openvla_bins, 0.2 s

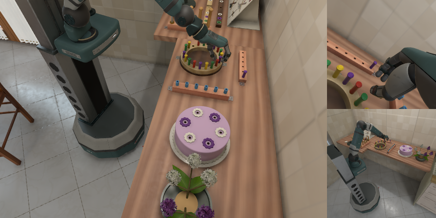R 240 -223 872, 27 58 76, 89 15 -43, 21, tips 15 29 125, 21 65 125, 4 65 126. Base. Camera 1537, 0 -60 -80

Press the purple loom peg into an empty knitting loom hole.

164 140 124 128 148 119 59 128 128 128 128 128 128 128 128 128 128 128 128
